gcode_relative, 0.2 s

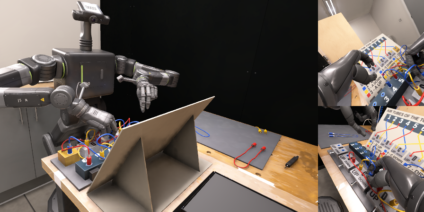R 419 -140 931, -10 42 -90, 87 48 13, 1, tips 20 41 122, 24 57 126, 4 56 125, -10 43 56, -22 41 51. L 490 -22 1035, 51 -39 -77, -67 38 -64, 26, tips 15 -26 125, 23 -68 126, 7 -67 126, -10 -41 66, -22 -39 59. Base. Camera 1003 -562 1292, -60 74 -32, 76 65 8

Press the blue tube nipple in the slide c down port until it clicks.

T1 G91 G1 X1.3 Y-3.1 Z-0.4 A3.8 B2.3 C0.3 S0.0
T2 G91 G1 X-0.4 Y-0.4 Z0.2 A0.0 B0.0 C0.0 S26.1
